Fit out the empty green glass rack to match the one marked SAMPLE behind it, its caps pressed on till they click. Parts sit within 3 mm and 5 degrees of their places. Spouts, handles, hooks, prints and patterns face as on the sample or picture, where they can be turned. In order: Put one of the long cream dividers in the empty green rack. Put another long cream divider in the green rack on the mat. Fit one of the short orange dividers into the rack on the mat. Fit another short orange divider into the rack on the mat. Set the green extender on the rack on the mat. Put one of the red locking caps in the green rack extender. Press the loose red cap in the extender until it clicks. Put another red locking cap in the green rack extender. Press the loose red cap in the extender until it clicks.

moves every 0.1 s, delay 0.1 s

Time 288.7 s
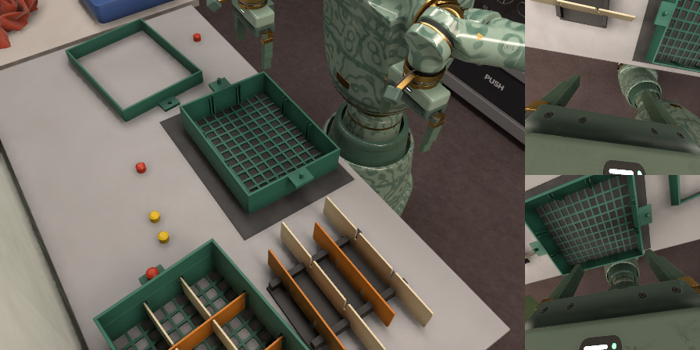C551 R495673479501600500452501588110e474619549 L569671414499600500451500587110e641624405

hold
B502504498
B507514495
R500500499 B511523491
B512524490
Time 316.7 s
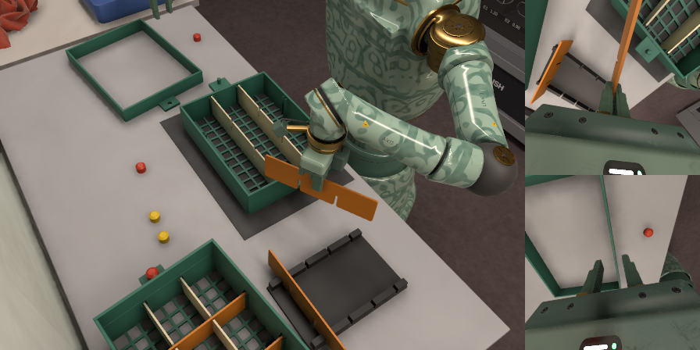C551 R430697554500600500574500568034e479640606 L526691397499600499546501589003e595657378

L479500542501483501500
L479501542501482501500
L479502542501482500500e464497509
L478503542500482500500e460497513
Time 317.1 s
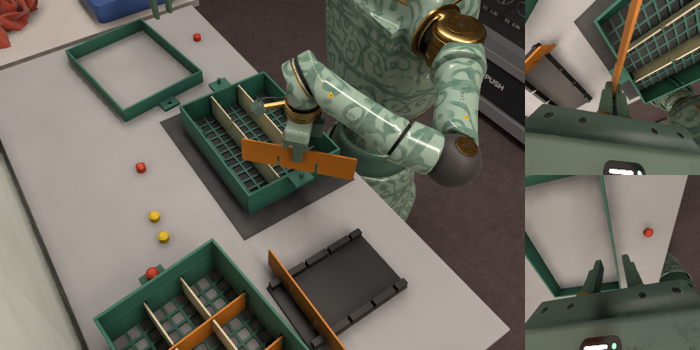C551 R429697554500600500574500568034e479640606 L517692416499600500521500598003e580654380

L478504542500483500500
L479504542501483501500
L479504541501482501500
L478505541500482501500
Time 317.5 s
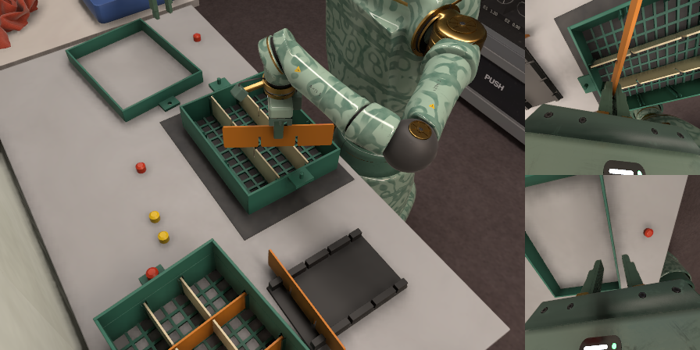C551 R429697554500600500574500568034e479640606 L507694435500600500494500600003e562652386

L478506542500482501500e465498525
L478505542501483501500
L479505541501483501500
L480505539501483501500
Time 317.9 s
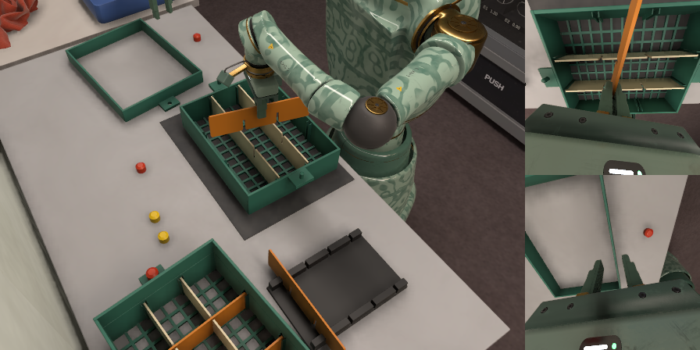C551 R429697554500600500574500568034e479640606 L497696453500600500468500595003e546650398

L481505535501485501500
L485503528500488501500e481501524
L489502520500491501500e487502517
L494504511
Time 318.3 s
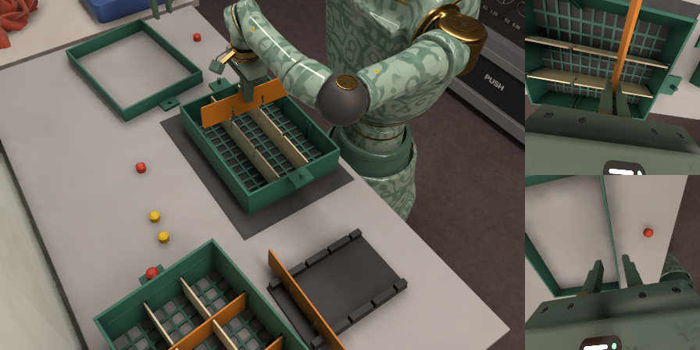C551 R429698554500600500574500568034e479640606 L490698468500600500449500586003e535648410

L498505503
hold
L501501499
L501500500
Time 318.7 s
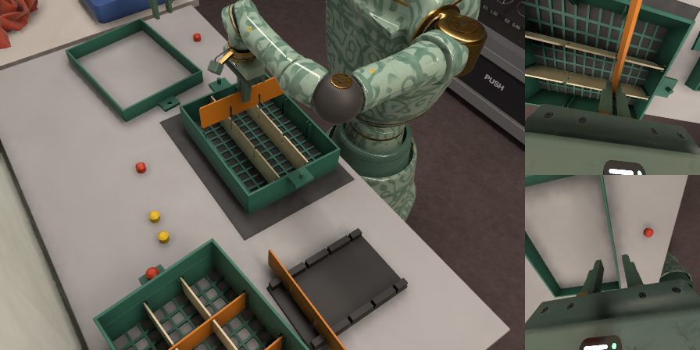C551 R429697554500600500574500568034e479640606 L489700469499600501447499585003e534649412

hold
hold
L501502500500499500500
L501505501
L501507501501500500500
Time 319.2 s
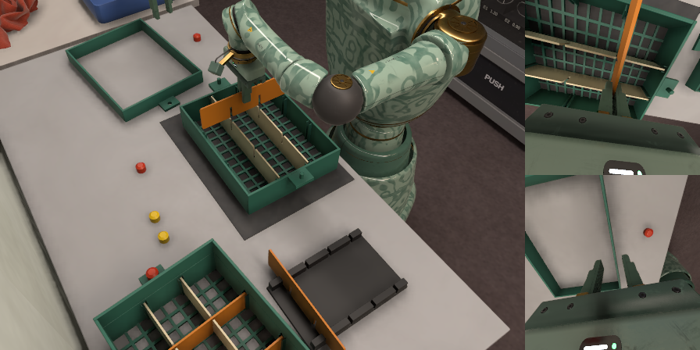C551 R429697554500600500574500568034e479640606 L489701469499600500446499584003e534649412

L501509501
L501511500
L501513500
L500517500
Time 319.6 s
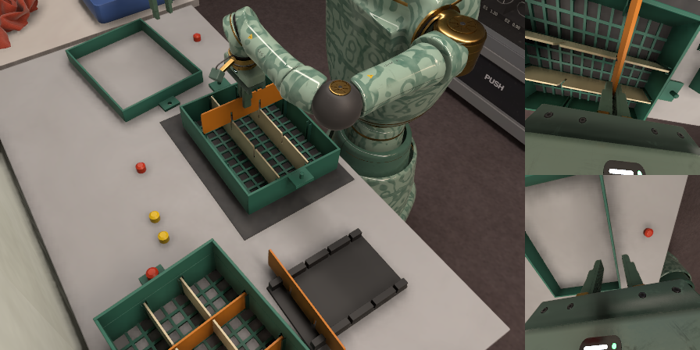C551 R429697554500600500574500568034e479640606 L489706469500600501446499584003e534652412

L500521500
L501523500
L501522500
L501518500
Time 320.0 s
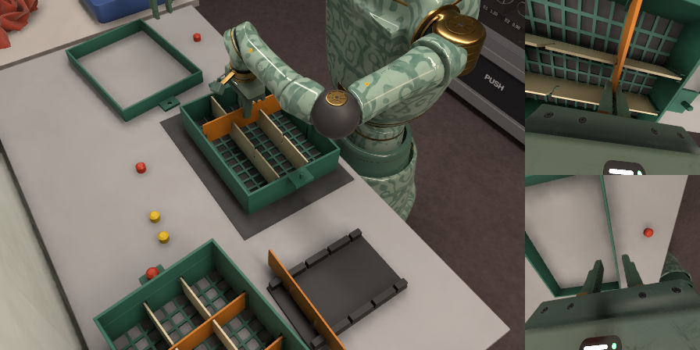C551 R429697554500600500574500568034e479640606 L489716469500600501446499584003e534659412

L501513501
L500508501
L500504500
L501501500
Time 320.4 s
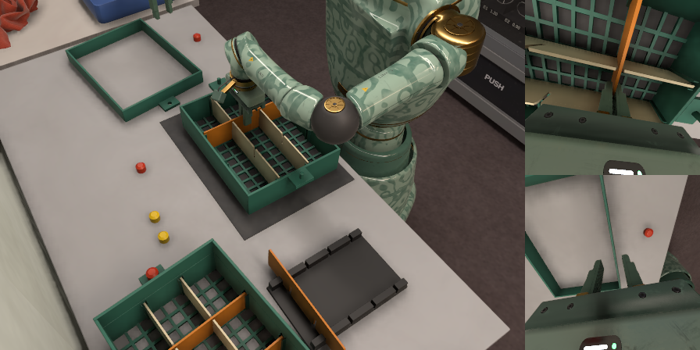C551 R429697554500600500574500568034e479640606 L489721469499600501446499584003e534663413

hold
hold
L501500500500500500521
hold
hold
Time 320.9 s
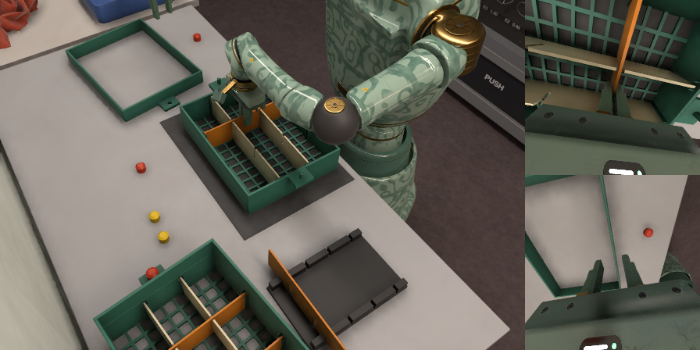C551 R429697554500600500574500568034e479640606 L489721469499600501446499584018e534663413

hold
L500497500
L500486500e499494500
L501474498500501500500e500485498
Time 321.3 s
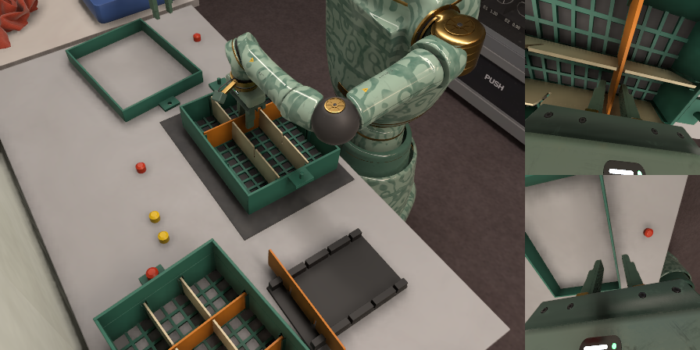C551 R429697554500600500574500568034e479640606 L489721469499600501446499584024e534663413

L504466486500505500500e506480489
L507465472500510500506
L510475460500514500500
L512485453500517499500
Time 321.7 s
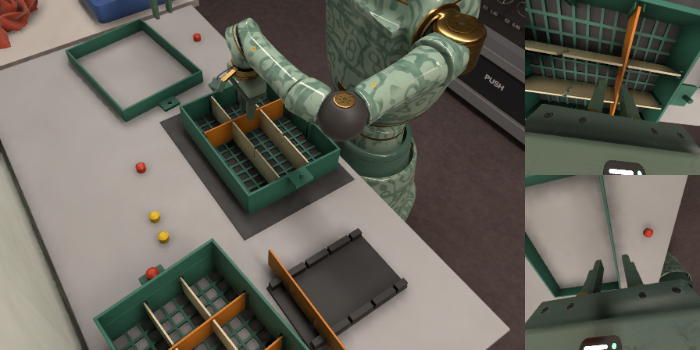C551 R430698554500600500574500568034e479640606 L490708463499600501453498588028e538656407

L513492450500518499500
L513497449499519500500e531509473
L514500450499519500500e532512476
L514501450499518500500e532511479
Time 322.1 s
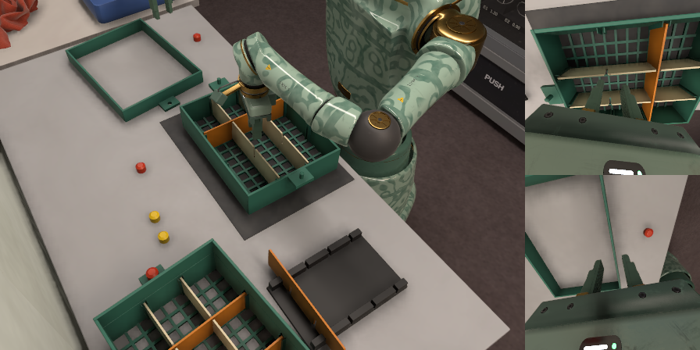C551 R429697554500600500574500568034e479640606 L495703442499600501479498598030e551656394

L513501449499518500500e531510482
L513502449500519499500
L513503450500519499500
L513503450499518500500
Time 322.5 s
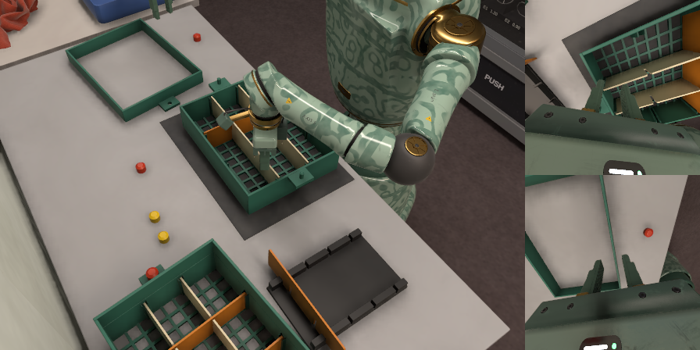C551 R429697554500600500574500568034e479640606 L501704419499600501507499600030e565661386

L513502450499518500500
L512501450499518500500
L512502449499519500500
L513502450499519500500e518509497
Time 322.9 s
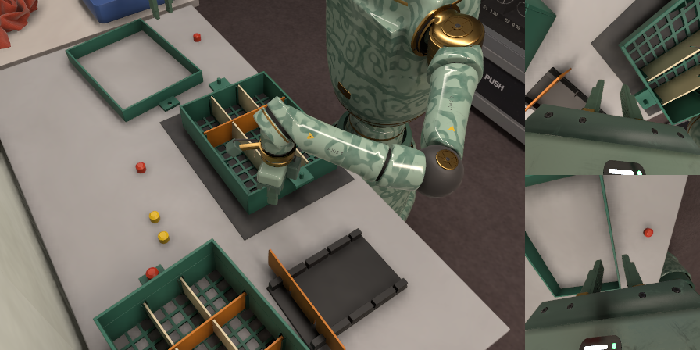C551 R429697554500600500574500568034e479640606 L507705396499600501534499594030e577664381

L513501450499518500500
L513502450499518500500
L512502450499519500500
L512501450499519501500
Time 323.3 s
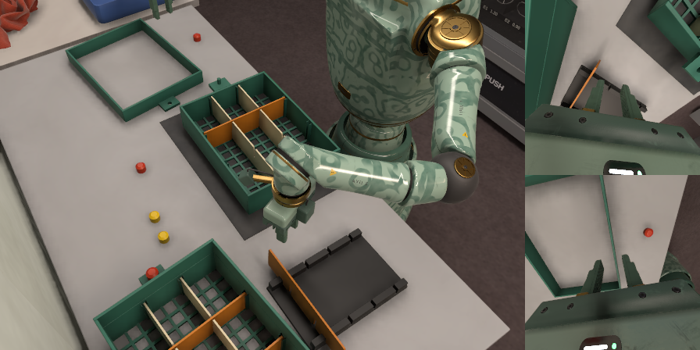C551 R430697554500600500574500568034e479640606 L512706374499600501559500580030e583667380

L511501453499517501500
L510501458499516500500
L508501467499513500500
L506500475499509500500
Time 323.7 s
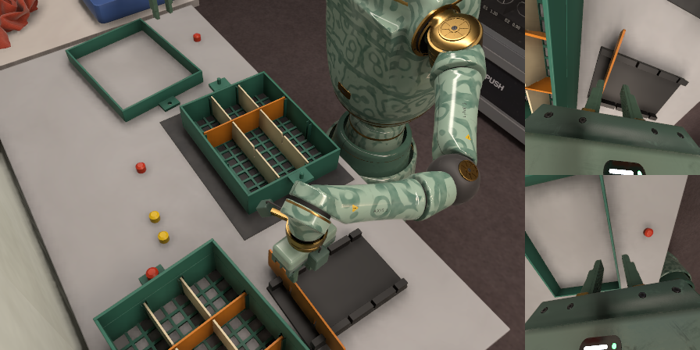C551 R430697554500600500574500568034e479640606 L517707353498600501579501562030e583668381

L503502487499505500500
L500504497
L499503500
hold
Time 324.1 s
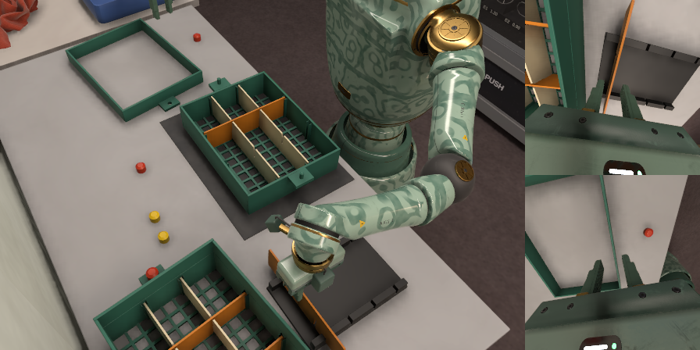C551 R429697554500600500574500568034e479640606 L519708346498600501584501555030e582668381

hold
hold
L500509501
L500518501
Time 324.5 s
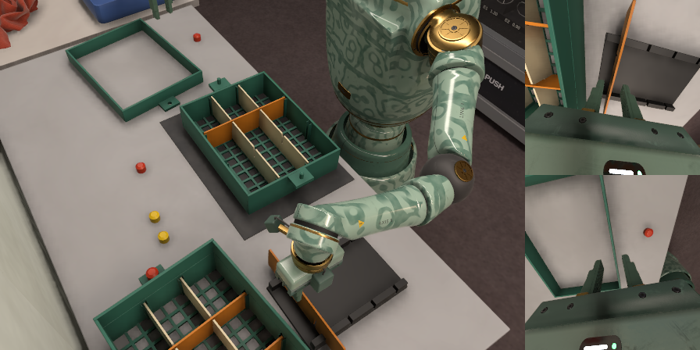C551 R429697554500600500574500568034e479640606 L519709346498600500584501555030e582668381

L501522501
L501522500
L500518500500500501500
L500512501
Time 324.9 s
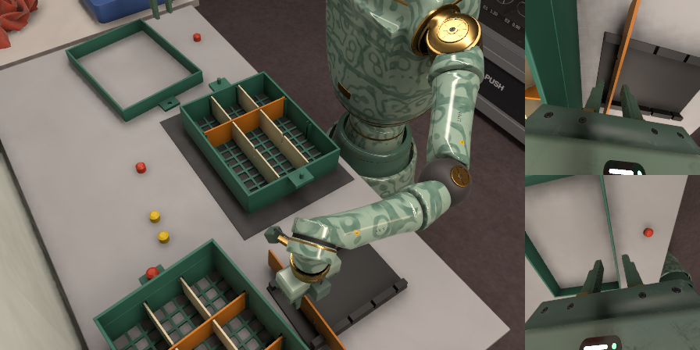C551 R430697554500600500574500568034e479640606 L519719346498600501584501555030e582672382

L501506501
hold
hold
L500499500500500500470
